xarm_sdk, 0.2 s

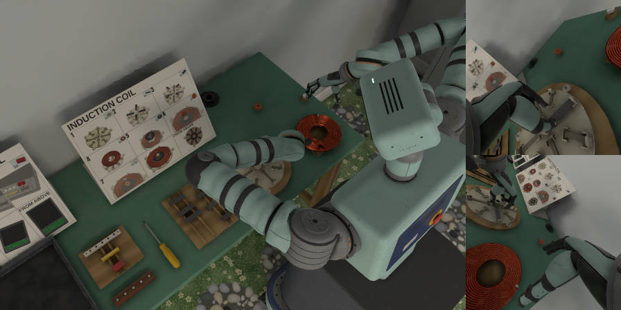R 434 -240 911, 0 0 -100, 82 57 0, 81, tips 13 -10 103, 20 89 104, 5 90 105. L 432 7 814, 0 0 -100, -100 1 0, 15, tips 13 -21 105, 12 -60 105, 5 -37 62. Base. Camera -51 561 1960, 41 -35 -84, -65 -76 0
right.set_servo_cartesian([434.0, -239.7, 910.5, 179.9, -0.2, 124.5])
right.set_gripper_position(850)
right.move_thumb(12.7, -10.4, 103.3)
right.move_index(19.9, 88.9, 104.3)
right.move_middle(5.4, 89.6, 105.3)
left.set_servo_cartesian([432.1, 6.7, 814.4, 179.9, 0.0, -90.4])
left.set_gripper_position(162)
left.move_thumb(12.9, -20.7, 104.5)
left.move_index(12.4, -60.5, 105.2)
left.move_middle(5.5, -36.8, 61.6)
base.move(0.0, 0.0, 0.0)

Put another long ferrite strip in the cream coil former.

right.set_servo_cartesian([433.9, -239.2, 910.4, 180.0, -0.1, 124.5])
right.move_thumb(12.6, -10.3, 103.3)
right.move_middle(4.9, 89.6, 105.3)
left.set_servo_cartesian([430.4, 52.7, 821.5, 179.8, 0.1, -90.4])
left.set_gripper_position(157)
left.move_thumb(13.1, -20.8, 104.5)
left.move_index(12.6, -58.9, 105.2)
left.move_middle(5.5, -36.6, 62.4)
base.move(0.0, 0.1, 0.0)
